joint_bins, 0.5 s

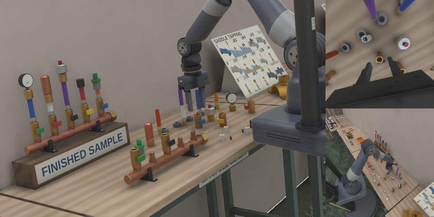R joints -10 45 89 0 47 13, 511 83 83, -1 0 -100, -4 -100 0, 48. Torso joints 507. Base. Camera -971 1297 562, 79 -57 -24, -60 -79 -13

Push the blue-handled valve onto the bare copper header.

128 132 128 128 124 130 110 128 128 128 128
